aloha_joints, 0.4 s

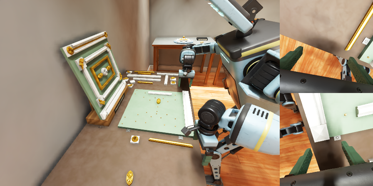R joints 96 39 -84 133 75 -95 0, 341 -130 79, 0 0 -100, 100 3 0, 72. L joints 135 103 -117 132 -98 87 -138, 299 452 96, 0 0 -100, 20 -98 0, 110. Torso joints 421. Base. Camera 441 850 623, 22 -81 -54, -97 -24 -5
[2.352, 1.790, -2.045, 2.305, -1.717, 1.520, -2.409, 1.00, 1.668, 0.681, -1.458, 2.313, 1.303, -1.666, -0.001, 0.65, 0.421, 0.000, 0.000, 0.000]

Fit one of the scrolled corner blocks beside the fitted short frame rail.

[2.351, 1.789, -2.047, 2.304, -1.718, 1.518, -2.409, 1.00, 1.704, 0.991, -1.426, 2.270, 1.373, -1.586, -0.356, 0.65, 0.421, 0.000, 0.000, 0.000]
